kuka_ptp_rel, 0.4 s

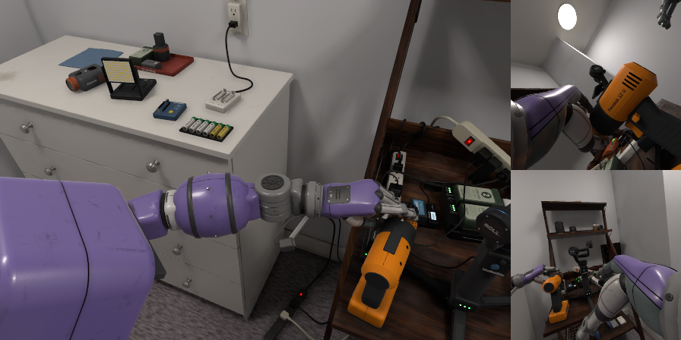R joints 15 48 109 133 101 -87 49, 310 -429 199, 71 41 -58, 69 -59 42, 96, tips 15 -12 123, 21 106 124, 4 106 125, -13 107 122. L joints 140 -5 -91 55 13 17 69, 651 -314 172, 36 -78 -52, 8 58 -81, 26, tips 14 -19 124, 14 -77 125, 6 -43 64, -10 -42 57. Torso joints 140. Camera 185 -266 654, 68 33 -66, 41 -91 -3

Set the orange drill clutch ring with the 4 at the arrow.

R: PTP_REL {A1 -0.02, A2 0.10, A3 0.10, A4 -0.04, A5 0.03, A6 -0.04, A7 0.07}
L: PTP_REL {A1 -16.10, A2 -1.89, A3 17.09, A4 0.37, A5 5.37, A6 3.16, A7 -20.15}
L: GRIP(11.1)
L: SET_middle({middle_x 0.0, middle_y -1.0, middle_z -0.5})
